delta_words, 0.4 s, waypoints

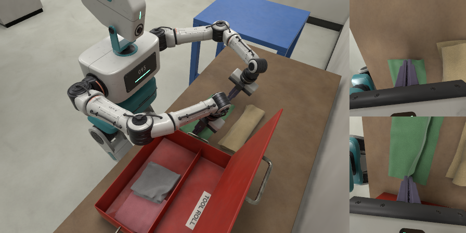R 102 866 648, -26 94 21, 74 33 -59, 2. L 284 864 859, -26 94 21, 73 33 -59, 2. Base. Camera 904, 0 76 65, 100 -1 0

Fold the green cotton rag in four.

R right 5 down 14 near 4 tipaway 2 cw 1 tipleft 2 close 2 L right 5 down 17 near 4 tipaway 2 tipleft 2 close 1 B500500500
